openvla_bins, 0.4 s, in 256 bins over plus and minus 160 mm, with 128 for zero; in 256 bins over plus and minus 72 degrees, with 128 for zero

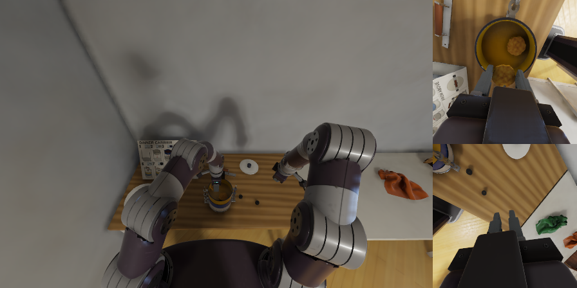R 318 173 749, 9 49 87, 64 -70 33, 20. L -2 236 829, 0 73 69, 3 69 -73, 50. Base. Camera 957, 0 -72 -70

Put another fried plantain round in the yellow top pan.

128 128 128 128 128 128 54 128 153 154 128 128 128 130 128 128 128
